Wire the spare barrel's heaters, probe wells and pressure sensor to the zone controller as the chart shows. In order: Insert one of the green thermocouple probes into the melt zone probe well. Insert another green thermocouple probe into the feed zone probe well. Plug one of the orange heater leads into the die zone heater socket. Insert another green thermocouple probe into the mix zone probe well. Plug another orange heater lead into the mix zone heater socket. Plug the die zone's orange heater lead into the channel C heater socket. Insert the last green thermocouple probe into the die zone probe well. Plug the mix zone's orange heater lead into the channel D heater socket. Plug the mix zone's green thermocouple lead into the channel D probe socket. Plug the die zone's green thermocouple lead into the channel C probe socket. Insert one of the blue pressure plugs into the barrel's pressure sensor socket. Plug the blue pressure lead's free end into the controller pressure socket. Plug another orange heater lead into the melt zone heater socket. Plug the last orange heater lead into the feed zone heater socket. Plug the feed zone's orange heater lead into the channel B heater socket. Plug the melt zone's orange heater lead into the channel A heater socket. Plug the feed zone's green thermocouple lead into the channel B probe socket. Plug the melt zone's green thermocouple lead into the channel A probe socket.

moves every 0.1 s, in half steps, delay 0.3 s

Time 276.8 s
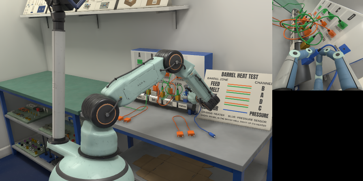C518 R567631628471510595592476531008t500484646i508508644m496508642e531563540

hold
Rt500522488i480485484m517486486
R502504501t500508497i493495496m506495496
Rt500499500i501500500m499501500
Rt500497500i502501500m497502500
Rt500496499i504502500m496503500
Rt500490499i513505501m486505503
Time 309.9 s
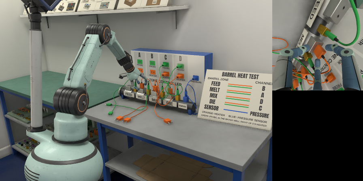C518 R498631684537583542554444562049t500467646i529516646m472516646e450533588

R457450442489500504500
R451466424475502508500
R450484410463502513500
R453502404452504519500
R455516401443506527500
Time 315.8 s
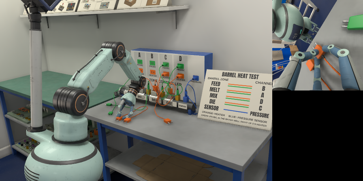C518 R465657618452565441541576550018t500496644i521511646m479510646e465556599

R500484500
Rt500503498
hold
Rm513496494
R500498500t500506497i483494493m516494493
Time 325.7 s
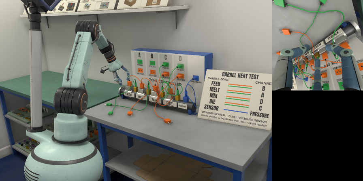C518 R470620668535594498537489592050t500467647i528517647m471516647e438531590

R525560437432488539500
R525570440437492543500
R521580447446496541500
R515580458460500532500
R509564471474502518500
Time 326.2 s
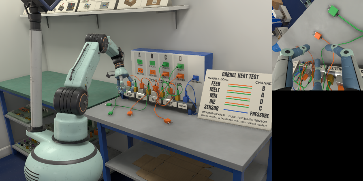C518 R476633648514581443515555582050t500467647i528517647m472516647e448555606

R506542484488500508500
R502520494495500503500
hold
hold
hold
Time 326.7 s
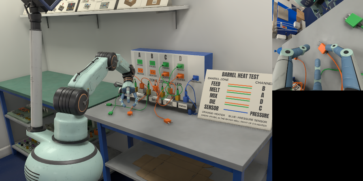C518 R479648639499565424501576565050t500467647i528517647m472516647e453572611

R500512494501500498500
R500522487
R502528486
R502530486
R499524489
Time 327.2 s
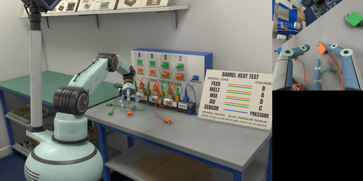C518 R479651638499564423501577564050t500467647i528517647m472516647e454573611

R501516493t500506500i495497500m505497500
R500510497
R500508500t500506500i495497500m505497500
R500506500t500506500i495497500m505497500
R500506500t500506500i495497500m505497500
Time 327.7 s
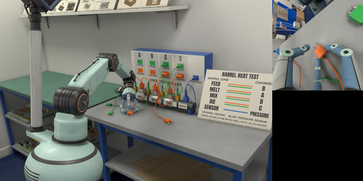C518 R479657635499564423501577564044t500470647i526516647m474515647e454574611

R500504500t500506500i499499500m501500500
R500504500t500506500
Rt500506499
Rt500506500
Rt500505500
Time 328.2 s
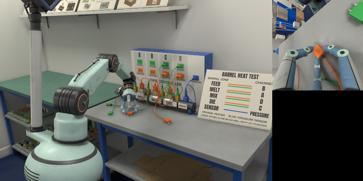C518 R479658635499564423501577564031t500479647i522512647m477512647e454574611

Rt500505500
Rt500505500
R500502500t500505500
Rt500505500
Rt500505500
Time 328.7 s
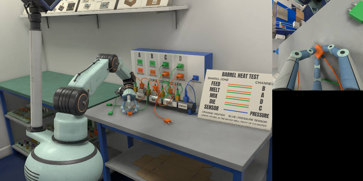C518 R479658635499564424501576564026t500487647i522511647m477511647e454575611

Rt500502498i495499498m505499498
Rt500505496i490496496m510496496
R500504500t500508494i486493494m514493494
hold
Rt500506497i487495495m513495495
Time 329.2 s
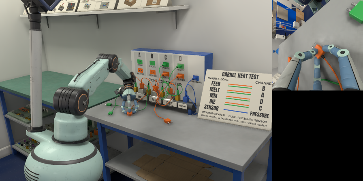C518 R479658635499564423501577564021t500493646i522511646m478511646e454575611

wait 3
R500498500
R500494500
R500486500
R500480500i486496495m514496495
R500476500
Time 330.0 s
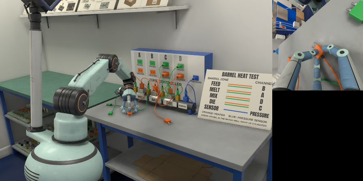C518 R479658635499564423501577564018t500495645i521510646m479510646e454575611

R500476500t500504498i486495494
R498482499m514495494
R498494499500500500500
hold
Ri485496494
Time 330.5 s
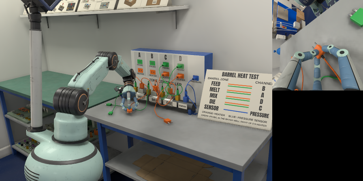C518 R479653635499565424501576565018t500496644i521510646m479510646e454571610

R500496500t500506497i482494492m518494492
R502482501503496500500t500513492i473488484m527488484
R502464504507490498500t500518488i467485478m533485478
R499438510514476496500i467485477m533485478
R500418516519460493500t500516489m533485478
R502412523523444491500t500515490i467485477
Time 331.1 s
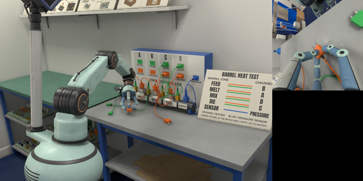C518 R479650635501566425500575566016t500497644i520510646m479510646e453566609

R504420529522432493500m534485478
R504430535519428493500m534486478
R507438541516426490500
R510446543513426490500
R512452544511424491500t500514491i466486477
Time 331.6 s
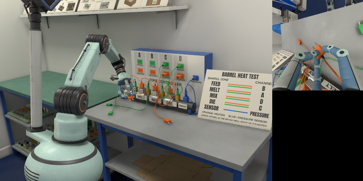C518 R481630642536577447470563572015t500498643i520509646m480510646e442539597

R515458547506424490500
R520462551503424487500
R523468556502426486500
R526472559497426485500
R530478563494426482500
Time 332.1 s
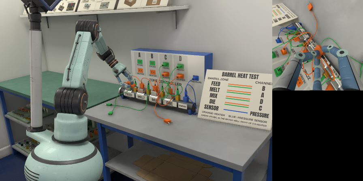C518 R484617654563576487436561547015t500498643i520509646m480510646e437527586

R535484567493428481500t500513492i465487477m535486477
R541490572493428478500
R547496577490430475500
R555504581490436475500
R560512580491446477500
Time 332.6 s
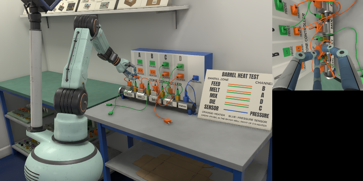C518 R493610674566566536432573490015t500498643i520509646m480510646e440522579

R558518573497464482500t500512492i465487476m535486476
R553520561500482487500
R540516542504492493500
R525510526
R514504512
